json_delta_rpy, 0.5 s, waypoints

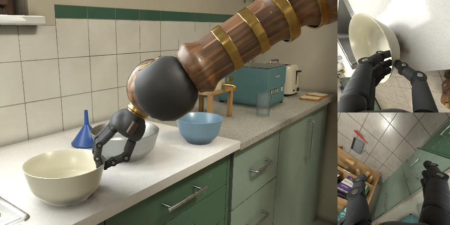R 699 -237 204, 0 0 -100, 0 100 0, 126, tips 0 -75 145, 23 74 147, 0 74 147, -23 74 147. L 392 666 82, -10 57 -82, 14 -81 -57, 0, tips 0 9 145, 23 -11 147, 0 -9 147, -23 -11 147. Camera -453 584 408, 97 -9 -23, -10 -100 0

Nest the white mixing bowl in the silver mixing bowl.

{"right": {"position": {"x": 0.0, "y": 0.1, "z": 0.1}}, "left": {"position": {"x": 0.2, "y": -0.5, "z": 10.9}, "thumb": {"thumb_x": 0.0, "thumb_y": -28.0, "thumb_z": -18.0}, "index": {"index_x": 0.0, "index_y": 18.0, "index_z": -7.0}, "middle": {"middle_x": 0.0, "middle_y": 17.0, "middle_z": -8.0}, "ring": {"ring_x": 0.0, "ring_y": 18.0, "ring_z": -8.0}}}
